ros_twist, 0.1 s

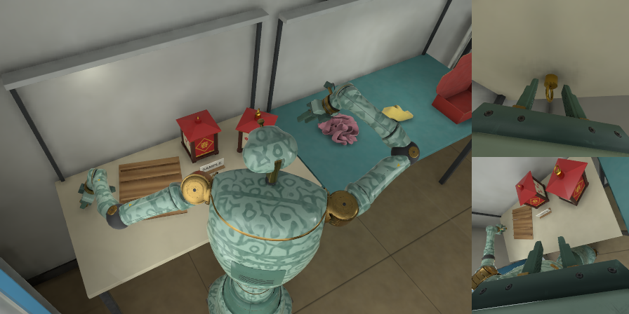R 400 -98 471, 17 58 -80, 48 -76 -45, 30. L 146 808 30, -8 49 -87, -99 -14 1, 45. Base. Camera -649 29 1445, 64 8 -77, 16 -99 3

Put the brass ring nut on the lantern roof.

right_twist: {linear: {x: 0.000, y: 0.000, z: 0.000}, angular: {x: 0.00, y: 0.00, z: 0.00}}
right_gripper: {position: 0.030}
left_twist: {linear: {x: -0.002, y: 0.007, z: -0.040}, angular: {x: 0.00, y: 0.00, z: 0.00}}
left_gripper: {position: 0.045}
cmd_vel: {linear: {x: 0.000, y: 0.000}, angular: {z: 0.00}}
